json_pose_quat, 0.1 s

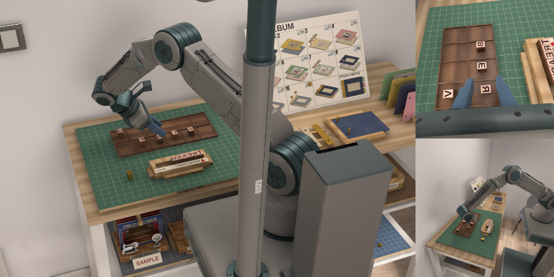R 595 163 887, 1 -65 -76, -100 -1 0, 38. Base. Camera -822 492 1932, 76 -26 -60, -33 -94 -1
{"arm": {"position": [0.595, 0.163, 0.887], "rotation": [0.245, 0.666, -0.660, 0.247], "gripper": 0.038}, "base": [0.000, 0.000, 0.000]}

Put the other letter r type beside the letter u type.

{"arm": {"position": [0.595, 0.163, 0.883]}}
